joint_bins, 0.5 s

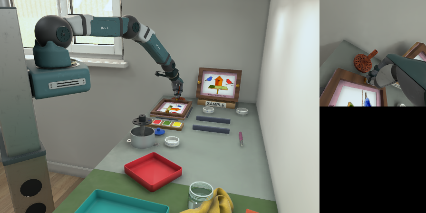R joints -18 82 49 11 0, 766 246 56, 2 1 -100, 95 31 2, 0, tips 15 40 124, 23 47 124, 6 47 123. Torso joints 771. Base. Camera -137 -908 507, 53 78 -34, 83 -56 0

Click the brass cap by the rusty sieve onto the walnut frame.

128 131 124 129 128 0 128 128 128 128 128 128 128 128 128 128 128 128 128
